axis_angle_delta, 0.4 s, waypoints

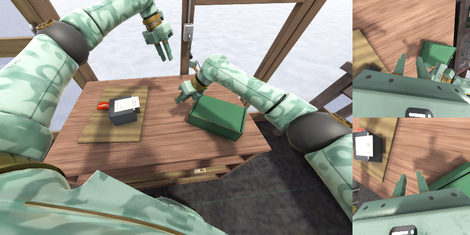R 542 152 119, -2 52 -85, 81 -49 -31, 28. L 654 265 242, 6 -33 -94, -11 -94 33, 28. Base. Camera 171 28 501, 56 22 -80, 37 -93 0

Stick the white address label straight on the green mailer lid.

right position: -2.2 9.0 -0.6; rotation: 0.71 0.27 -0.64 26.1
left position: 0.0 0.0 0.0
base: 0.0 0.0 0.0
